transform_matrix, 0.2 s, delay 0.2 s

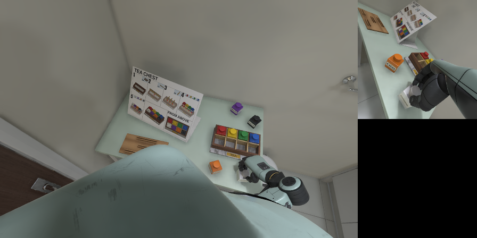R 452 116 73, 1 4 -100, 21 98 4, 27, tips 19 31 149, 31 77 150, 8 77 150, -13 48 80. Base. Head 62 57. Camera 63 62 893, 26 48 -84, 88 -47 0
matrix: -0.977 0.211 0.010 0.452 0.211 0.977 0.036 0.116 -0.002 0.038 -0.999 0.073; gripper: 0.027; thumb: 0.019 0.031 0.149; index: 0.031 0.077 0.150; middle: 0.008 0.077 0.150; ring: -0.013 0.048 0.080
base: 0.000 0.000 0.000
head: 1.077 0.993

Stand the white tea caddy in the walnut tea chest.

matrix: -0.971 0.241 0.011 0.451 0.241 0.970 0.036 0.120 -0.002 0.038 -0.999 0.085; gripper: 0.011; thumb: 0.020 0.043 0.146; index: 0.030 0.073 0.149; middle: 0.008 0.073 0.148; ring: -0.013 0.048 0.073
head: 1.075 0.993
